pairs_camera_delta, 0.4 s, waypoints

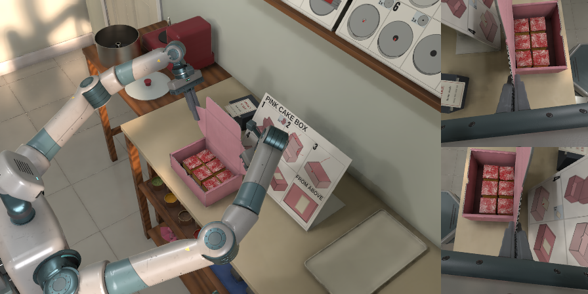R 96 66 1594, -23 33 91, 87 -35 35, 2. L -86 -116 1776, 30 87 38, -76 46 -46, 2. Base. Camera 2156, 0 -70 -71

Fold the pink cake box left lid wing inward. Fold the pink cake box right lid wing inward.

R: position x=-18 y=+5 z=-4 rotation rx=+0.7 ry=+14.3 rz=+13.4 grip=-2 | L: position x=-13 y=+11 z=-10 rotation rx=+0.2 ry=-13.6 rz=-14.8 grip=-2 | base forward=+0 left=+0 turn_left=+0.0
